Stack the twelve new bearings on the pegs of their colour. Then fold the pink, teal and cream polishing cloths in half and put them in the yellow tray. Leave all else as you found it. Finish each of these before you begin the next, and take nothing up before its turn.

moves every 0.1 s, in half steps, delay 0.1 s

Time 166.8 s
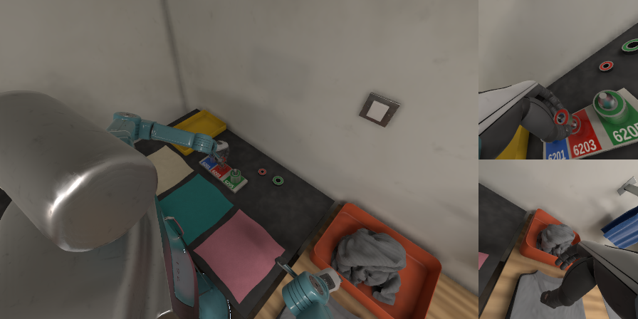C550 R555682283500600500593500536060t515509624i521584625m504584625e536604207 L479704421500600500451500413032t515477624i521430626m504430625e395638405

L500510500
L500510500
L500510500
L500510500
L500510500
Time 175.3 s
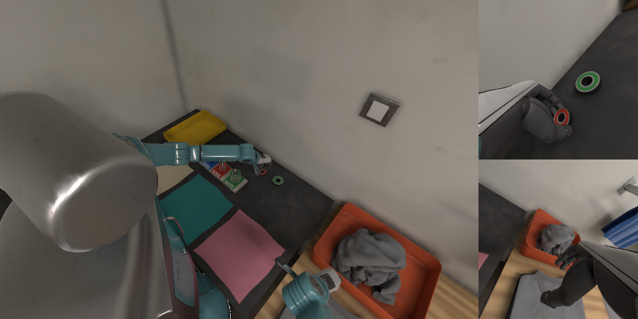C550 R555682283500600500593500536060t515509624i521584625m504584625e536604207 L529723418500600500421500438032t515477624i522430625m504431625e439660391

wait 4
L500494500
L500488500e498492509
L500478500
L500468500
L500456500
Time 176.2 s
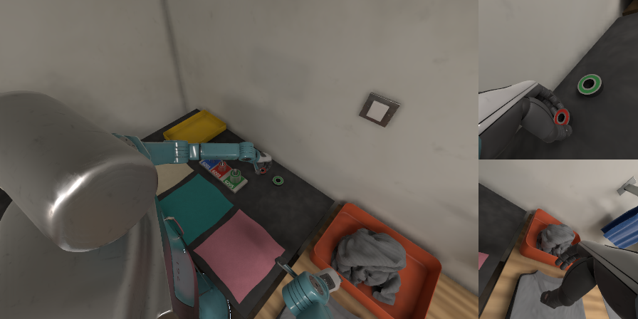C550 R555682283500600500593500536060t515509624i521584625m504584625e536604207 L529720418500600500421500438032t515477624i522430625m504431625e438659393

L499444502
L500436500
L498432499
L494432500
L485434503
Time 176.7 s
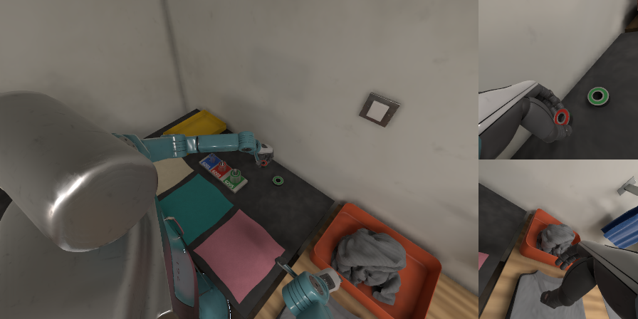C550 R555682283500600500593500536060t515509624i521584625m504584625e536604207 L529704418500600500421500438032t515477624i522430625m504431625e436655397

L467448501499494502500
L448464503499486502500
L436480503500484500500
L431492504500484500500e439484516
L431500504500484500500e439482516
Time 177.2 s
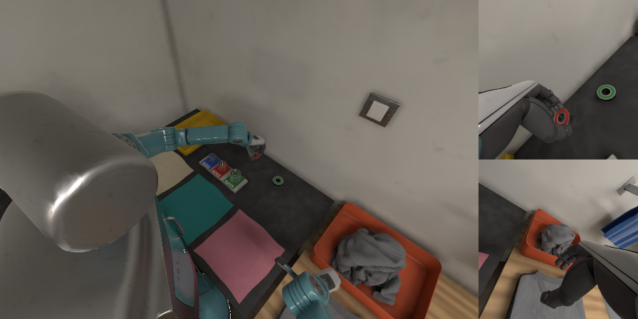C550 R555682283500600500593500536060t515509624i521584625m504584625e536604207 L517693419500600500427500431032t515477624i522430625m504431625e427651402

L431502504499484502500
L431502504499484502500
L431498504500484500500
L429500502500484500500
L429500502499484502500
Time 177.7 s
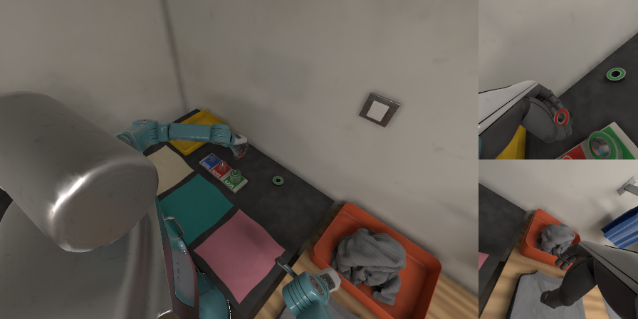C550 R555682283500600500593500536060t515509624i521584625m504584625e536604207 L498693420501600500438501421032t515477624i522430625m504431625e410646405

L429500505499484502500
L432502505499486502500
L443512501500488500500
L457522500502490501500e476470503
L476530500
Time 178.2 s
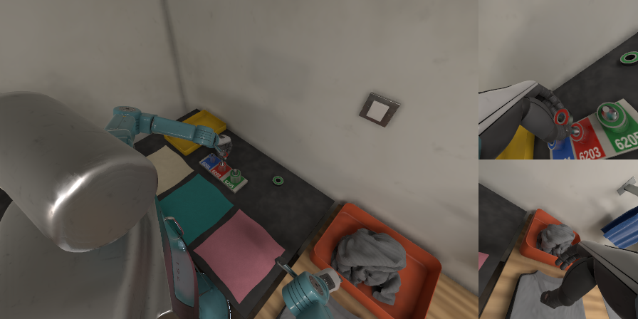C550 R555682283500600500593500536060t515509624i521584625m504584625e536604207 L481695421501600500449500414032t515477624i522430625m504431625e397634408

L492532501
L497526500
L500516500
hold
hold
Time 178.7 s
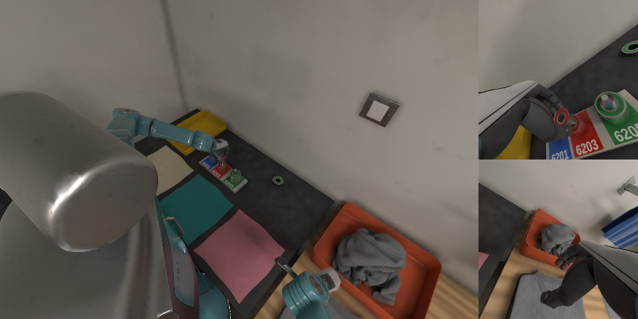C550 R555682283500600500593500536060t515509624i521584625m504584625e536604207 L479701421500600500450500413032t515477624i522430625m504431625e395635407

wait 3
L500502503
L500504503
L500506500
L500508500
L500510500
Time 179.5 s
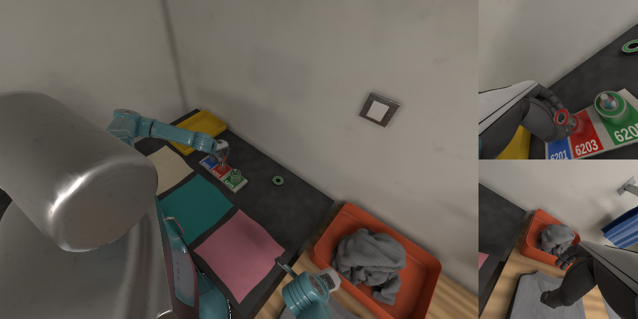C550 R555682283500600500593500536060t515509624i521584625m504584625e536604207 L479702421500600500450500413032t515477624i522430625m504431625e395636406

L500510500
L500510500
L500510500
L500508500
L500508500
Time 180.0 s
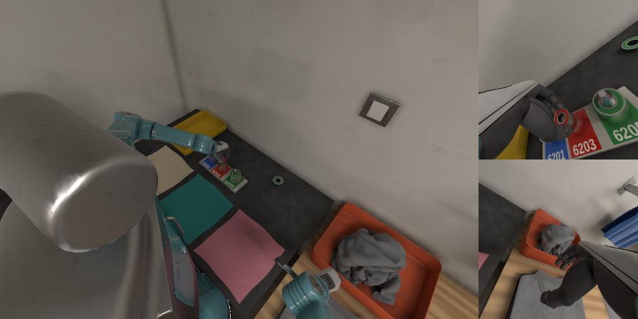C550 R555682283500600500593500536060t515509624i521584625m504584625e536604207 L479705422500600500450500413032t515477624i522430625m504431625e395639405

L500510500
L500510500
L500510500
L500510500
L500508500
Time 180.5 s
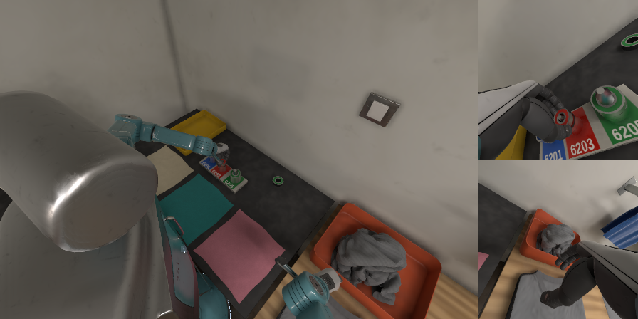C550 R555682283500600500593500536060t515509624i521584625m504584625e536604207 L479708421500600500450500413032t515477624i522430625m504431625e396640405

L500506500
L500504500
L500504500
hold
hold
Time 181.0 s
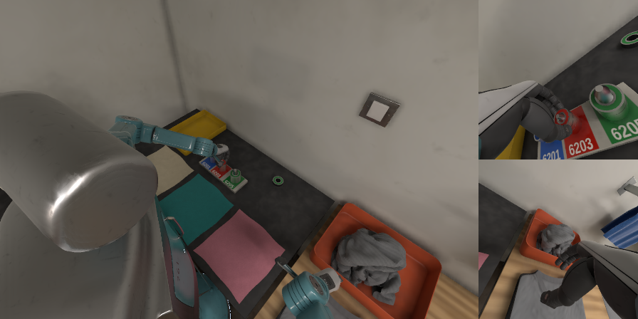C550 R555682283500600500593500536060t515509624i521584625m504584625e536604207 L479709422500600500450500413032t515477624i522430625m504431625e396641404

hold
Lt501491498i499506499m500503499
Lt500499500i500501500m500501500
Lt500501500i500499500m500499500
Lt500501500i500498500m500498500
Lt500501500i500498500m500497500
Lt500502500i500497500m500497500
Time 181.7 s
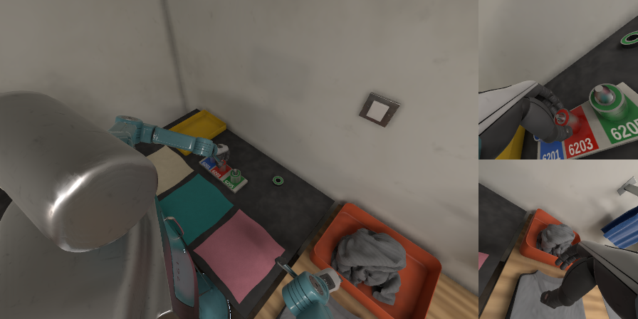C550 R555682283500600500593500536060t515509624i521584625m504584625e536604207 L479709422500600500450500413036t515480625i522428625m504429626e396641404

Lt500506500i500494500m500493500
Lt500505500
Li499497500
Lt500501500i499499500
hold
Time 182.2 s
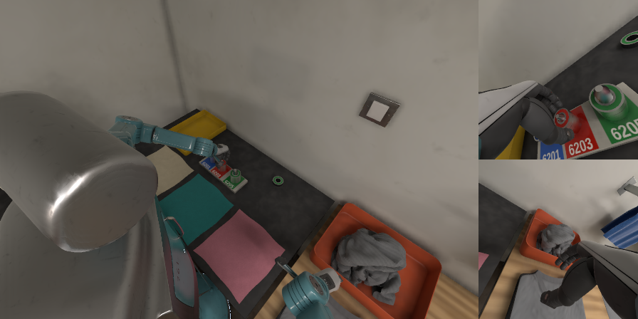C550 R555682283500600500593500536060t515509624i521584625m504584625e536604207 L479709422500600500450500413048t515485625i522422625m504422626e396641404

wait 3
L500488500
L500472500
L503444500
L508426499
L529432494498506499500
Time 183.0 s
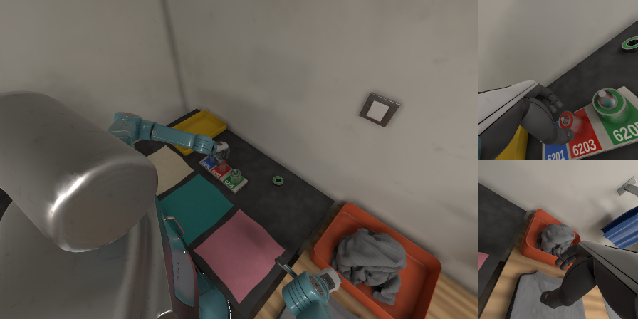C550 R555682283500600500593500536060t515509624i521584625m504584625e536604207 L479703421500600500450500413048t515485625i521422625m504421626e395637406

L553452488498514499500t500502500i500497500m500498500
L572476483499518502500t500508500i500492500m500492500
L585494481499520502500t500509500i500490500m500491500
L592502479500522500500
L590502478501522498500
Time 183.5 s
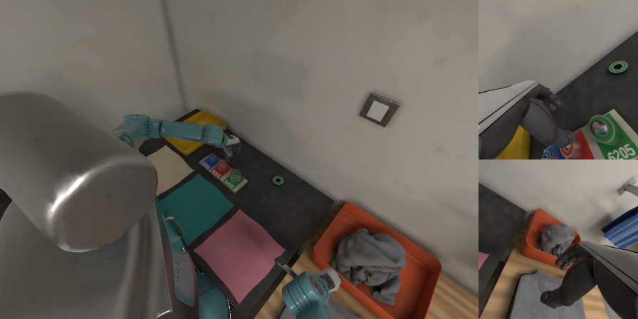C550 R555682283500600500593500536060t515509624i521584625m504584625e536604207 L494692418500600499440499420061t515491625i521415626m504415626e406643406

L589500479501520498500
L589502479501520498500
L589502479500520500500
L588502478498522499500
L588502478500522497500
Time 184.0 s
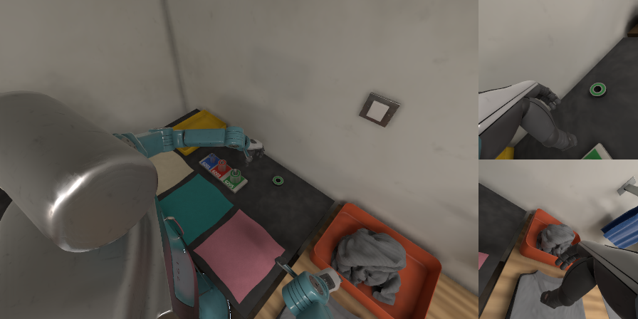C550 R555682283500600500593500536060t515509624i521584625m504584625e536604207 L520693411499600500425499434067t515494625i521412625m504412626e431653400

L586502479501522498500
L585506481501522498500
L578514483500524497500
L563538485500516497500
L546564489500506500500
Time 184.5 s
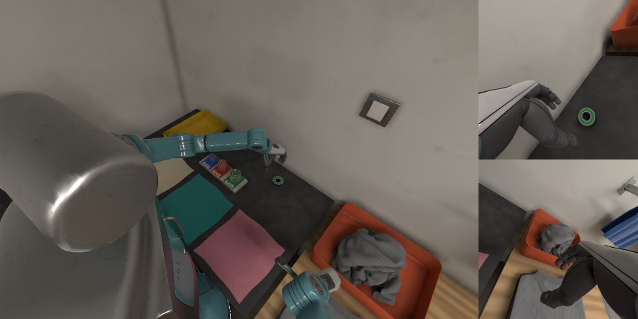C550 R555682283500600500593500536060t515509624i521584625m504584625e536604207 L542695406500600500413500451067t515494625i521412625m504412626e449653393

L525582492
L508586497
L499570502
L497544500
L497520500
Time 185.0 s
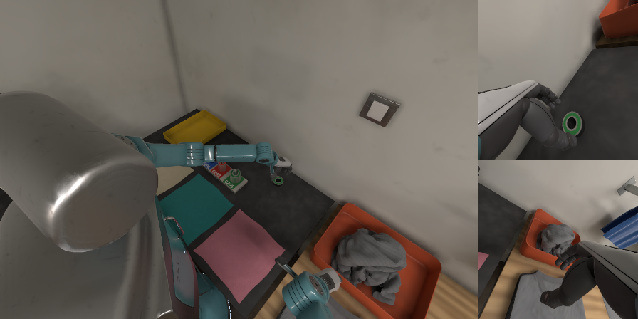C550 R555682283500600500593500536060t515509624i521584625m504584625e536604207 L547713404499600499412499453067t515494625i521412625m504412626e454657387

hold
hold
hold
hold
L502506501
L502512501
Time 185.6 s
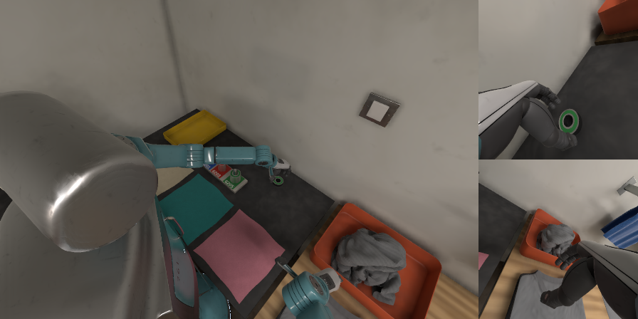C550 R555682283500600500593500536060t515509624i521584625m504584625e536604207 L547716404500600500412500452067t515494625i521412625m504412626e454658386

L501518498
L500524500501500498500
L500522500
L500518500
L500512500
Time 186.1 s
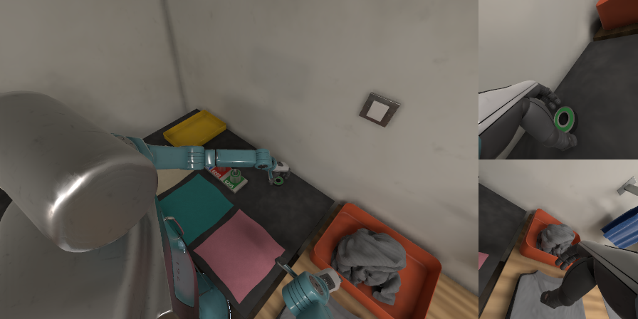C550 R555682283500600500593500536060t515509624i521584625m504584625e536604207 L547721404500600500412500452067t515494625i521412625m504412626e455659384

L500510500
L500506500
hold
L500502500
Lt500495500i500505500m501506500
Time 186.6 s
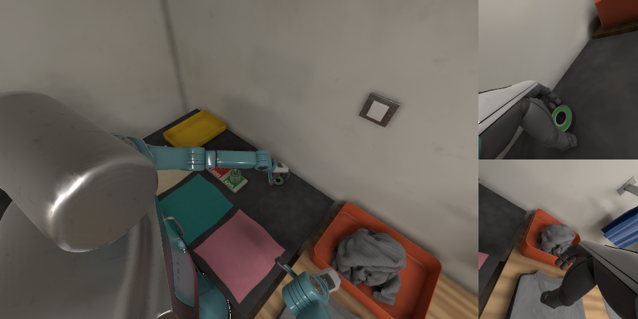C550 R555682283500600500593500536060t515509624i521584625m504584625e536604207 L547723404500600500412500452067t515494625i521412625m504412626e455659384

L500500500t500490500i500511500m501511500
Lt500489500i500512500m500512500
Lt500490500i500512500m500512500
Lt500495500i500505500m500506500
Lt500498499i500502499m500501499
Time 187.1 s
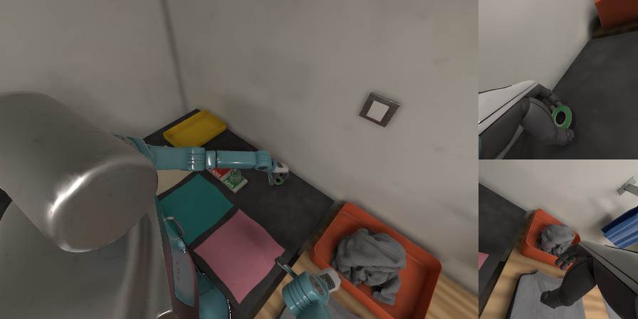C550 R555682283500600500593500536060t515509624i521584625m504584625e536604207 L547723404500600500412500452047t515486625i521424625m504424626e455659384

Lt501489498i500506498m500503498
Lt501481497i499511498m500505498
Lt501479496i499513498m500506498
Lt501478496i499515498m500508498
Lm500509498
Li500515497
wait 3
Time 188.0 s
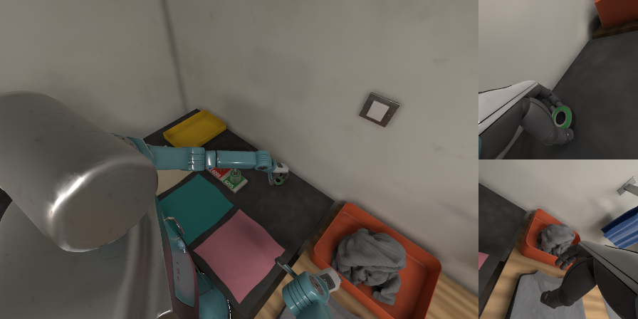C550 R555682283500600500593500536060t515509624i521584625m504584625e536604207 L547723404500600500412500452044t515484624i521425625m503426625e455659384

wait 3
L500494500
L500488500e498492511
L500476500
L500464500
L500450500
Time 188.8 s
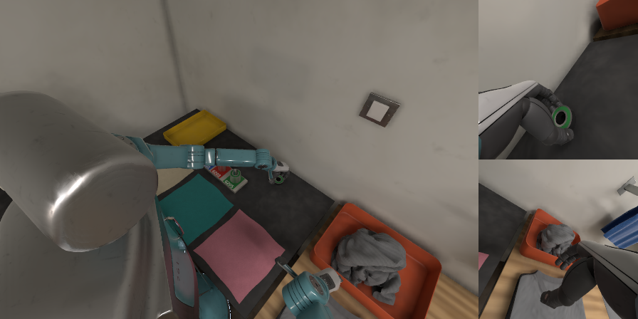C550 R555682283500600500593500536060t515509624i521584625m504584625e536604207 L547719404500600500412500452044t515484624i522425625m503426625e454658385

L500438500
L500428500
L497426500
L487428500
L473434501
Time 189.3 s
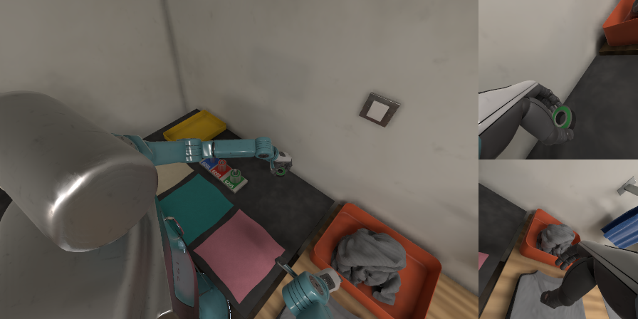C550 R555682283500600500593500536060t515509624i521584625m504584625e536604207 L547702404501600500412501452044t515484624i522425625m503426625e452655390

L453452502499492502500
L435474502499486502500
L425490501500484500500
L423498500500486500500
L423500500499486502500
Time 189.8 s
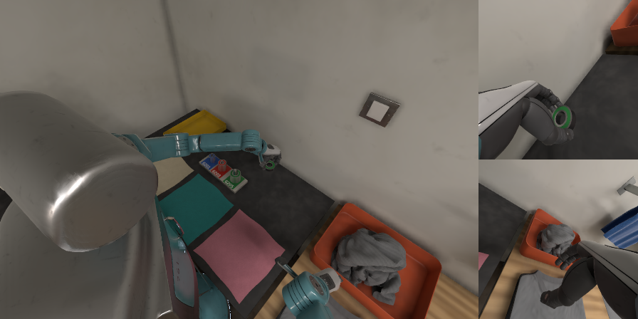C550 R555682283500600500593500536060t515509624i521584625m504584625e536604207 L531693405501600500417501444044t515484624i522425625m503426625e440654397

L423500500499486502500e432490521
L424502503499486502500
L424502503499488502500
L423500500499488502500
L425500501500486500500
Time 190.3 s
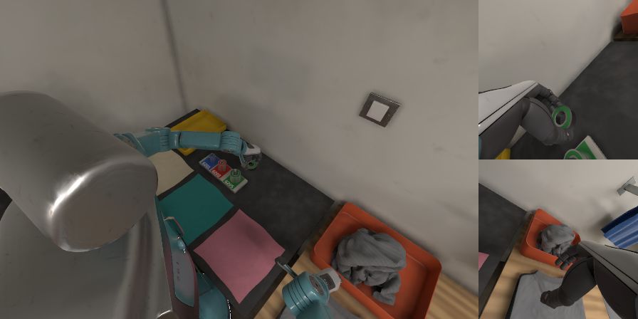C550 R555682283500600500593500536060t515509624i521584625m504584625e536604207 L509693406501600500425500434044t515484624i522425625m503426625e418651403

L431502501500486500500
L439504500500488503500
L459514502
L477524502
L492524501
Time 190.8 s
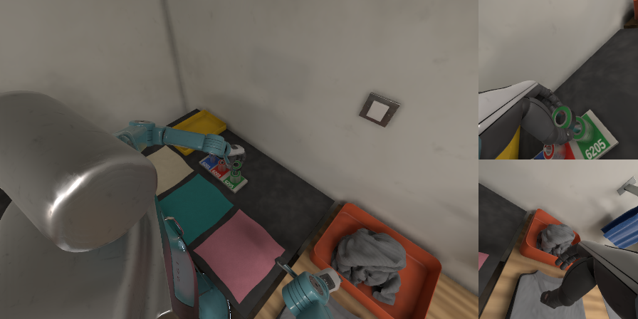C550 R555682283500600500593500536060t515509624i521584625m504584625e536604207 L496696406500600500431500428044t515484624i522425625m503426625e406646404

L497516500
L500508500
hold
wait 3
L501500498
L501504498t502478496i499514497m501507499
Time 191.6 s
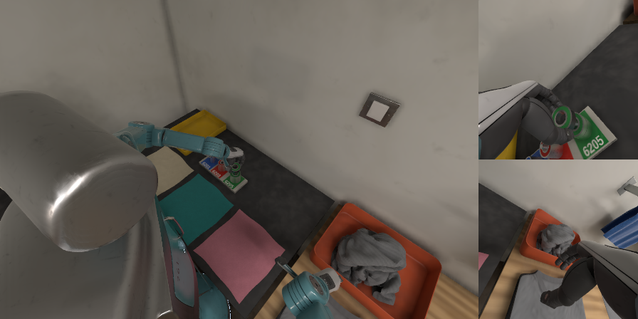C550 R555682283500600500593500536060t515509624i521584625m504584625e536604207 L495699406500600500431500428044t515484624i522425625m503426625e406647404

L501508498
L500508500
L500508500
L500510500
L500510500
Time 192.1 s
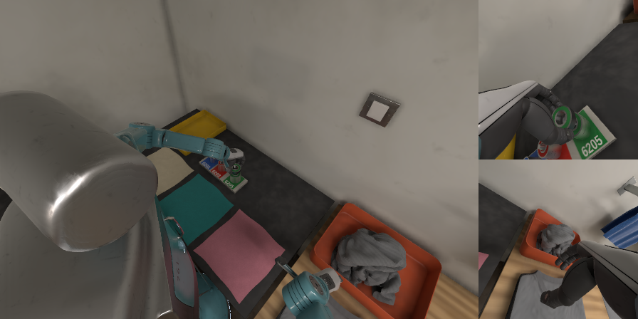C550 R555682283500600500593500536060t515509624i521584625m504584625e536604207 L495701406500600500431500428044t515484624i521425625m504426626e406648403

L500510500
L500510500
L500510500
L500510500
L500510500
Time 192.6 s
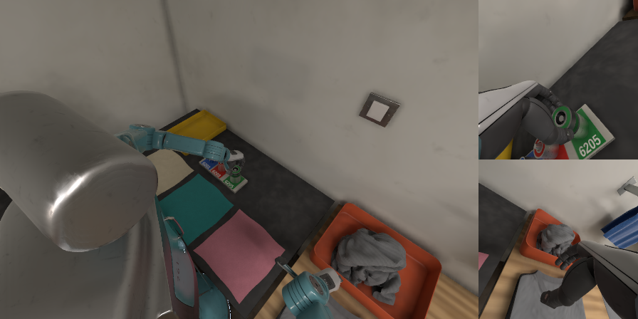C550 R555682283500600500593500536060t515509624i521584625m504584625e536604207 L495704406500600500431500428044t515484624i521425625m504426626e406650402

L501510498
L501508498
L500508500
L500506500
L500504500
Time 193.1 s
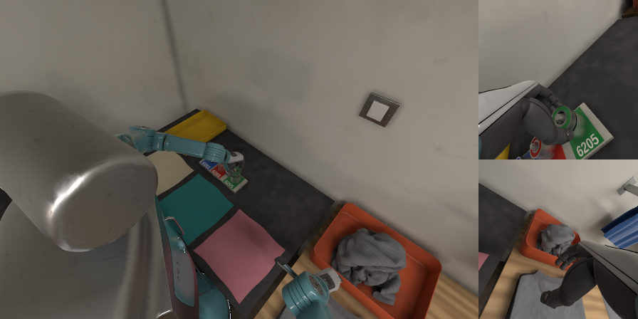C550 R555682283500600500593500536060t515509624i521584625m504584625e536604207 L495706406500600500431500428044t515484624i521425625m504426626e406651401

L500504500
hold
hold
hold
Lt501489499i499507499m500504499
Lt500499500i500501500m500501500
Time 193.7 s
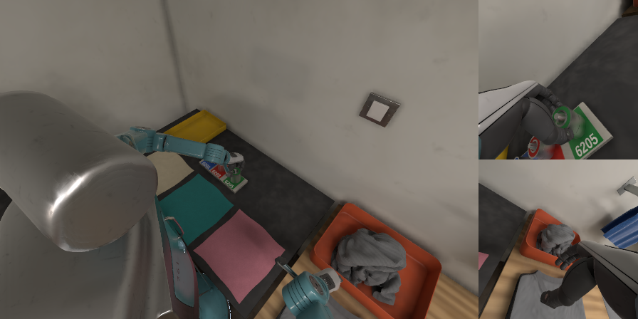C550 R555682283500600500593500536060t515509624i521584625m504584625e536604207 L495707406500600500431500428044t515484624i521425625m504426626e406651401

Lt500501500i500499500m500499500
Lt500501500i500498500m500498500
Lt500501500i500498500m500497500
Lt500502500i500497500m500497500
Lt500507500i500492500m500491500
Lt500506500
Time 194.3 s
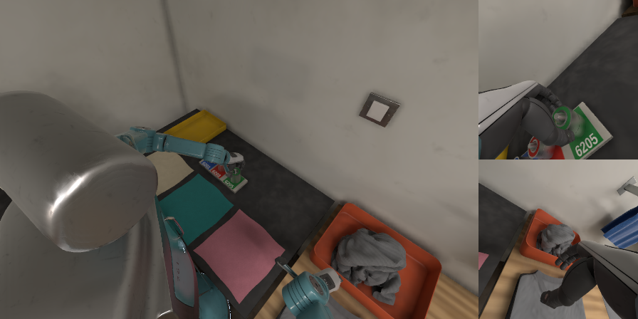C550 R555682283500600500593500536060t515509624i521584625m504584625e536604207 L495707406500600500431500428052t515488625i521421626m504422626e406651401

Lt500503500
hold
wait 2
L500494500
L500482500
L500464500
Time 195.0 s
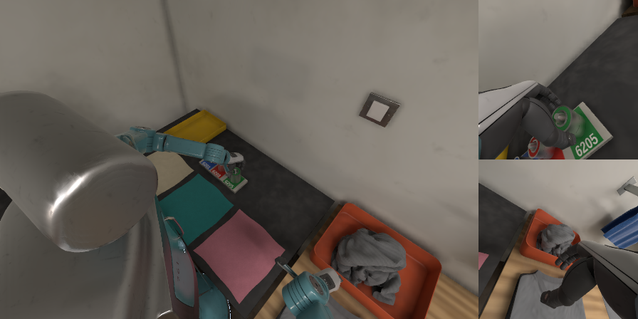C550 R555682283500600500593500536060t515509624i521584625m504584625e536604207 L495707406500600500431500428062t515492625i521415625m504414626e406651401

L500452500
L500446500
L500446500e503472518
L500460500
L500474500
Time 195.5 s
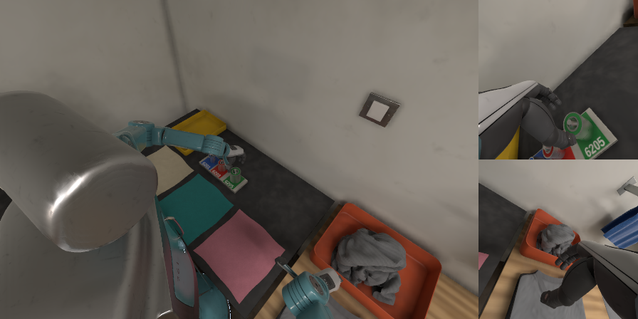C550 R555682283500600500593500536060t515509624i521584625m504584625e536604207 L495694406500600500431500428062t515492625i521415625m504414626e406645405

L500488500
hold
hold
hold
B497499505
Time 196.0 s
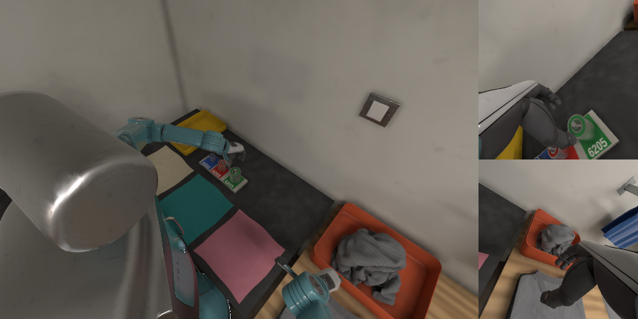C550 R555682283500600500593500536060t515509624i521584625m504584625e536604207 L495691406500600500431500428062t515492625i521415625m504414626e407644406

B490496519
B480492536
B472489550
B469488556
B471489553
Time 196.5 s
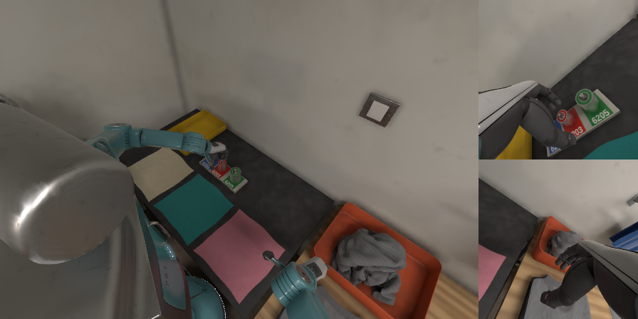C550 R546682291500600500588500547060t515509624i521584625m504584625e536604212 L472691406500600500440500420062t515492625i521415625m504414626e388644397

B477491542
B486495524
hold
L503502503500500500500
hold
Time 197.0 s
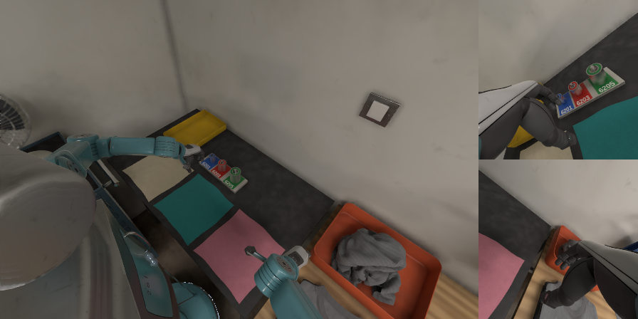C550 R538682297500600500583500556060t515509624i521584625m504584625e536604219 L452691403500600500449500414062t515492625i521415625m504414626e365644383

hold
hold
hold
hold
hold
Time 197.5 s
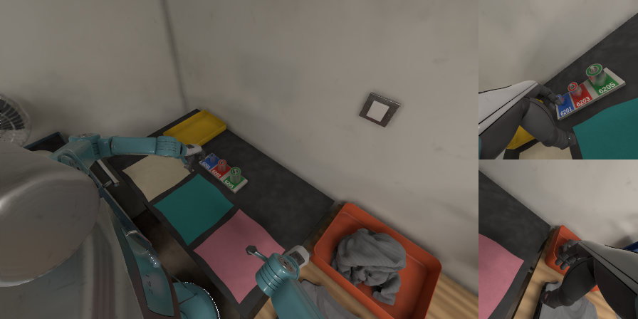C550 R538682297500600500583500556060t515509624i521584625m504584625e536604219 L452691403500600500449500414062t515492625i521415625m504414626e366644383

hold
hold
R493504502502502504500
R479508506505504515500
R462514510509508526500e500506500
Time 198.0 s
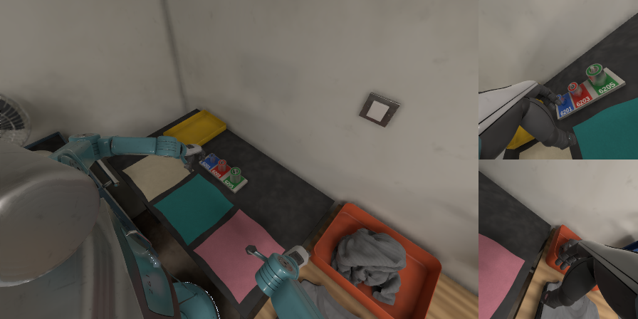C550 R536683298495600502583503555060t515509624i521584625m504584625e536605218 L452691403500600500449500414062t515492625i521415625m504414626e366644383

R447516512513514535500e500504503
R430518517516520546500e500506506
R416516520519526558500e500510503
R405508524519534569500e500512503
R397498528519540579500e499516504
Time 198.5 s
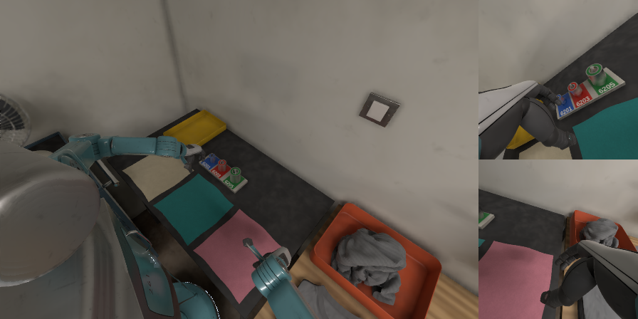C550 R518687303459589519586530542060t515509624i521584625m504584625e536607219 L452691403500600500449500414062t515492625i521415625m504414626e366644383

R393486532515548590500e500516503
R396468538513556598500e499516504
R405454543508564607500e500520500
R421442546503570616500e499522502
R443434551497576624500e499522504
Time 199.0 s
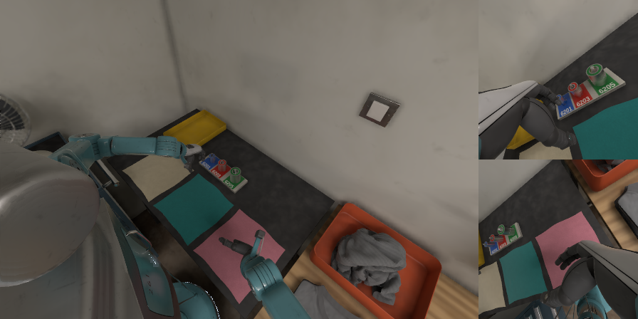C550 R490677315425528560544589513060t515509624i521584625m504584625e536611220 L452691403500600500449500414062t515492625i521415625m504414626e366644383

R470430553491582630500e497526503
R500434552486584636500e495526503
R528446548484586639500e497526500
R551462542482584638500e496528502
R569480533481580629500e496528499
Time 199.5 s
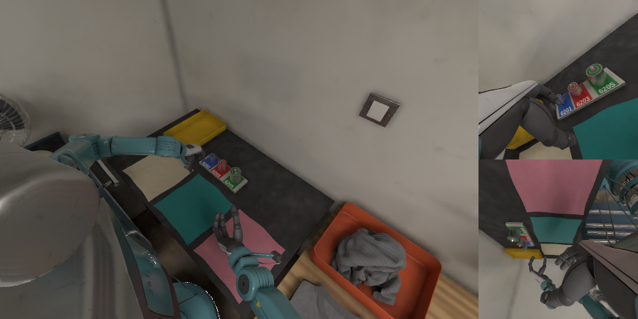C550 R491659330495479598436575513060t515509624i521584625m504584625e536617221 L452691403500600500449500414062t515492625i521415625m504414626e366644383

R577494524482574619500e496526499
R578510514483570612500e496524499
R574524503485568606500e496522499
R567536492485568600500
R557546483484568595500
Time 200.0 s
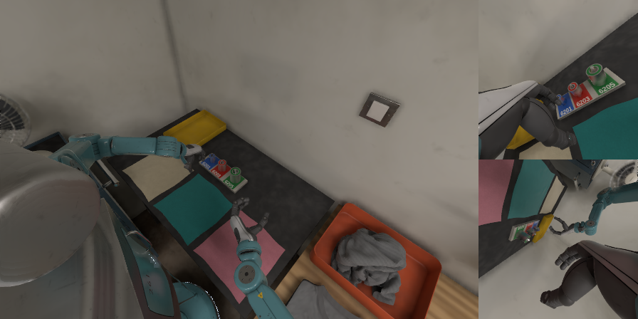C550 R514662333559527576423493563060t515509624i521584625m504584625e535623221 L452691403500600500449500414062t515492625i521415625m504414626e366644383

R546552474486566590500
R534556466485564585500e494516498
R524556463483562578500e497510500
R513554461484558571500e497512500
R502554457485554564500e497514497
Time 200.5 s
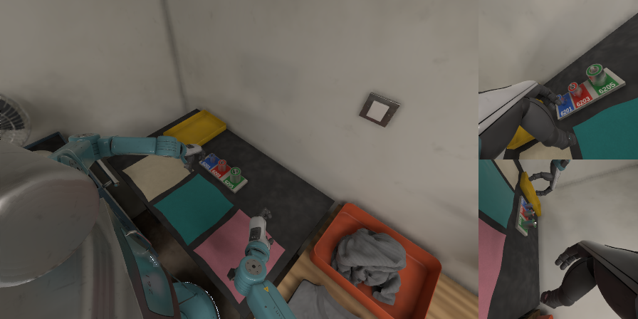C550 R523678323548581533491467594060t515509624i521584625m504584625e533628220 L452691403500600500449500414062t515492625i521415625m504414626e366644383

R497546458483550557500
R491538461482544548500
R487534463485538539500
R486528467487532534500
R487522473488528526500
